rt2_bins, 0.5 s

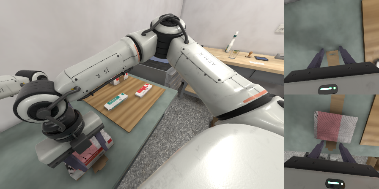R 329 14 938, -5 -1 -100, 25 -97 0, 66. L 624 93 884, 8 2 -100, 26 -97 0, 66. Base. Camera 139 -51 1313, 62 -46 -64, -59 -81 0

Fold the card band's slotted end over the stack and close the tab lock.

0 128 128 128 128 128 128 123 128 128 126 128 128 128 152 128 128 128
